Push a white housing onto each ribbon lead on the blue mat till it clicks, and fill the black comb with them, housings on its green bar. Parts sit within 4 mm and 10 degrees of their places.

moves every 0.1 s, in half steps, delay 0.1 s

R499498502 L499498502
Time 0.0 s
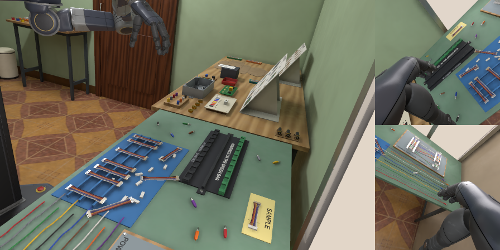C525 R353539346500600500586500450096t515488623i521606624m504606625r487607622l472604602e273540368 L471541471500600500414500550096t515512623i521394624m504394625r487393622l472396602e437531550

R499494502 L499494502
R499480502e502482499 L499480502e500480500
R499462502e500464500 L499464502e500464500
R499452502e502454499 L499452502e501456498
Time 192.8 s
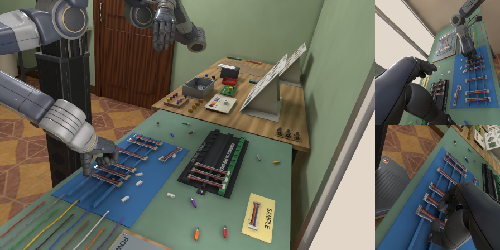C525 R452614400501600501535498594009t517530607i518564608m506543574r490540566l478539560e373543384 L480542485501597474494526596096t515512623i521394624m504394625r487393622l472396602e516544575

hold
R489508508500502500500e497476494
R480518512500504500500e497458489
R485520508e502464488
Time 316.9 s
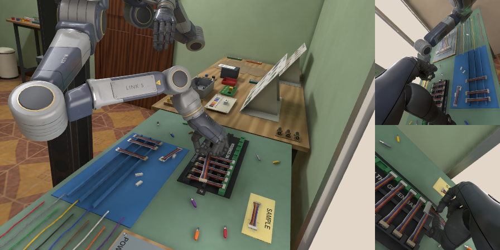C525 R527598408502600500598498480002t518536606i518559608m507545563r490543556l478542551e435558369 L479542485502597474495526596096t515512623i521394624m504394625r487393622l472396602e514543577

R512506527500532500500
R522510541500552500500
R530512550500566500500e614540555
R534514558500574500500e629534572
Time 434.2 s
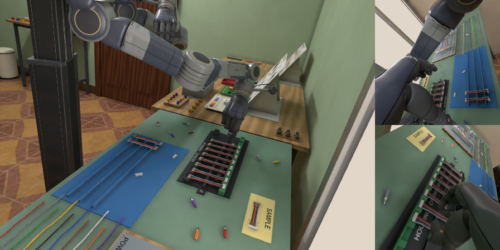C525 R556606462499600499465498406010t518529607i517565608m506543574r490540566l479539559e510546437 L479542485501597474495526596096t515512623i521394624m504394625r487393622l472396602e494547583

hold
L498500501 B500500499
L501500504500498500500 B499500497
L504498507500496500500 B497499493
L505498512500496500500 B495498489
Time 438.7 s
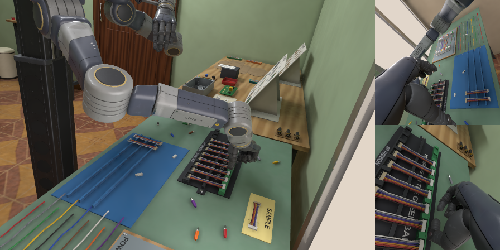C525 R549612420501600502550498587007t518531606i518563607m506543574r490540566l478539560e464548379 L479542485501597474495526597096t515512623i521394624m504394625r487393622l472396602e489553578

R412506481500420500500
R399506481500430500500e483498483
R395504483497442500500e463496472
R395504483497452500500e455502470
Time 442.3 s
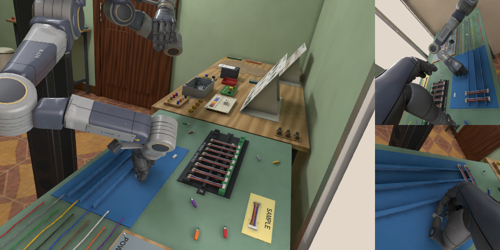C525 R479622409499600502460498592000t518535605i519554607m506543573r490540565l479539559e422555366 L479542485501597474495526597096t515512623i521394624m504394625r487393622l472396602e489553578

R499498502m500500497r500500497
R499496502i500498499m500500497l500500498
R499492502r500501498l500501498
R499486502t500503499i500498499
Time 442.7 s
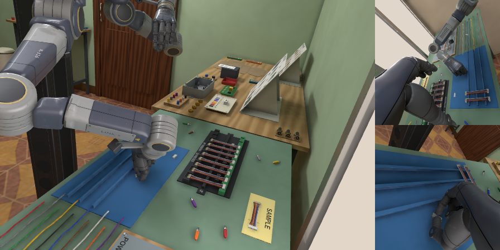C525 R479621409499600502460498592000t518536606i519554608m507544569r490540562l479540556e423555366 L479542485501597474495526597096t515512623i521394624m504394625r487393622l472396602e489553578

R499482502
R497486500e502488494
hold
hold
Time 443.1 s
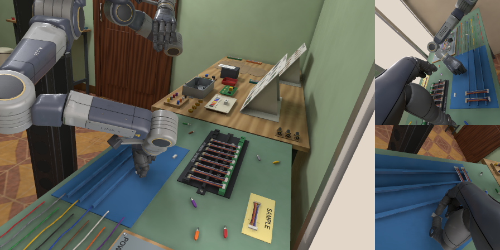C525 R479618408499600502460498592000t518536606i519554608m507543568r490541561l479540555e422553365 L479542485501597474495526597096t515512623i521394624m504394625r487393622l472396602e489553578

hold
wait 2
R500500503
hold
hold
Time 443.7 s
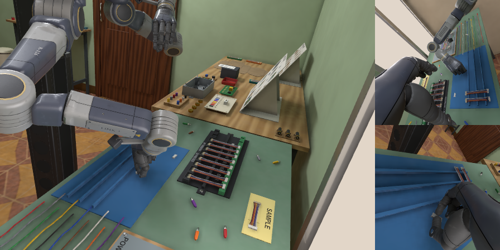C525 R479619409499600502460498592000t518536606i519554608m507543568r490541561l479540555e423553365 L479542485501597474495526597096t515512623i521394624m504394625r487393622l472396602e489553578

hold
R499490502t501504498i501496498m500500499r500501499l500500499
R500480500498502499500t501505498i501495497m500500497r500501498l500500498
R513468490500514500500r500500497
R529462477500528500500m500500497r500501497l500501498
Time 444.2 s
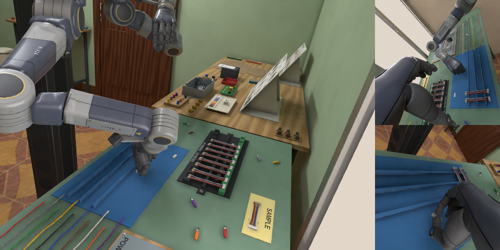C525 R480617409499600501460498592000t518536606i519554608m507544567r490542560l479540554e422552365 L479542485501597474495526597096t515512623i521394624m504394625r487393622l472396602e489553578

R552474463500546500500m500501498l500501498
R569492451500562500500m500501498r499501498e500500500
R577510445500570500500e503506503
R574522445498568499500e505514507
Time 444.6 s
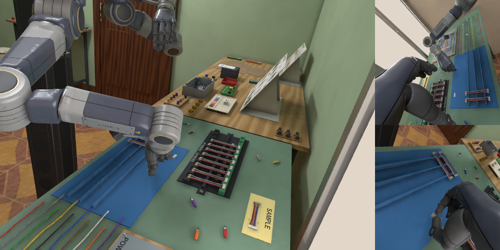C525 R493612399500600502499498600000t518536607i519554608m507544564r490542557l478541552e422552365 L479542485501597474495526597096t515512623i521394624m504394625r487393622l472396602e489553578

R559532458498554499500
R540536471498536499500
R519530487498518499500
R504520498
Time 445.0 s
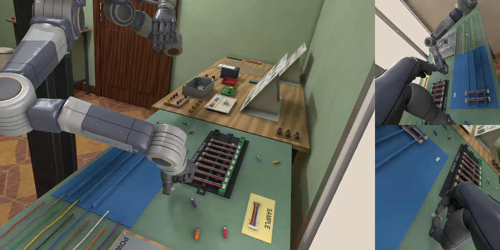C525 R504618391500600502533498595000t518536607i519554608m507545563r490542556l478541551e423555366 L479542484501597474495526597096t515512623i521394624m504394625r487393622l472396602e489553578

R499516502
R499514502
hold
R497502503
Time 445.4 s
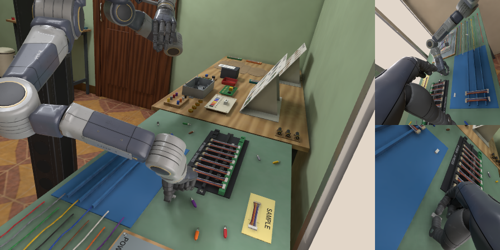C525 R505622390500600501535499594000t518536607i519554608m507545563r490542556l478541551e424557367 L479542485501597474495526597096t515512623i521394624m504394625r487393622l472396602e489553578

hold
hold
Rt500503499i500497499
R499500502t499500500i500499500
Rt500498500i500502500
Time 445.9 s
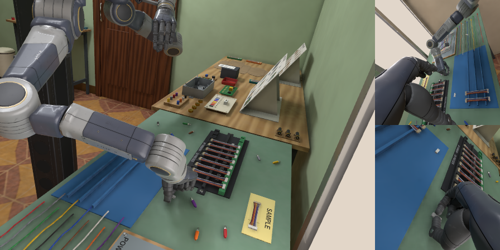C525 R505622391501600501535499594000t518536607i519554608m507545563r490542556l478541551e424557368 L479542485501597474495526597096t515512623i521394624m504394625r487393622l472396602e489553578

Rt500497500i500503500
Rt500496500i499505500
Rt500495500i499508500m500499504r500499502l500499502
Rt500497500m500499507r500499504l500499503
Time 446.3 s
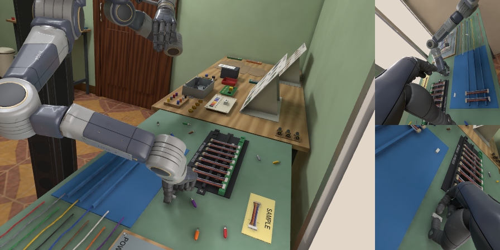C525 R505622391500600501535499594004t518532606i518558608m507544563r490542557l478541551e424557368 L479542484501597474495526597096t515512623i521394624m504394625r487393622l472396602e489553578

Rm500499507
Rm500500506r500499506l501498504
Rm500500504
Rr500499505l501499503
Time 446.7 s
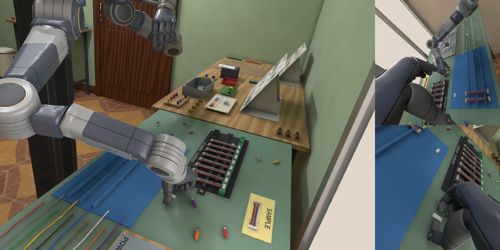C525 R505622391500600501535499594008t518530606i518563608m507543573r490540563l478539557e424557368 L479542484501597474495526597096t515512623i521394624m504394625r487393622l472396602e489553578

Rr500500502
R499492502m500500501l501500502
R499482502r500500501l500500502
R497476500
